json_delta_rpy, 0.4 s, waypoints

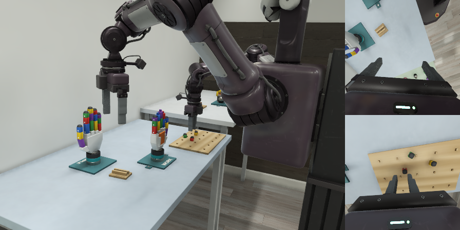R 509 -297 81, 0 0 -100, 7 -100 0, 27. L 444 310 271, 0 0 -100, -91 41 0, 110. Base. Camera -104 860 466, 52 -82 -24, -84 -54 5

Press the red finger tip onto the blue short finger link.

{"right": {"position": {"x": 0.2, "y": -9.9, "z": -23.4}, "rotation": {"roll": -0.2, "pitch": -0.4, "yaw": 1.3}}, "left": {"position": {"x": -0.2, "y": 0.2, "z": -0.5}, "rotation": {"roll": -0.1, "pitch": 0.0, "yaw": 0.0}}, "base": {"forward": 0.2, "left": 0.0, "turn_left": 0.0}}
